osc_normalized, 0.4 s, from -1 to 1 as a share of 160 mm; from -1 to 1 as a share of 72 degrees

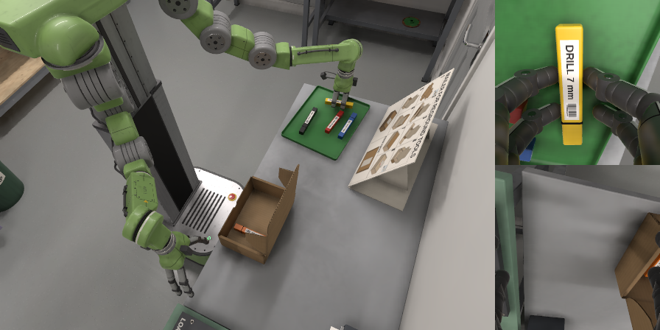R 392 -410 950, 23 6 -97, -24 97 0, 126, tips 19 -74 147, 18 74 147, -18 74 147, -18 -74 147. L 553 452 819, 0 0 -100, -9 100 0, 17, tips 18 11 147, 18 -22 147, -18 -22 146, -18 22 146. Base. Camera 738 -583 1900, -31 47 -83, 90 44 -9

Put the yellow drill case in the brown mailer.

[0.000, 0.000, 0.000, 0.000, 0.000, 0.000, -1.00, 0.000, 0.000, 0.000, 0.000, 0.000, 0.000, 0.000, 0.000, 0.000, 0.000, 0.000, 0.000, 0.000, 0.000, 0.000, 0.000, 0.000, 0.000, 1.00, 0.001, -0.115, -0.075, 0.000, 0.211, -0.096, 0.000, 0.188, -0.083, 0.000, -0.202, -0.089, 0.000, 0.000, 0.000]
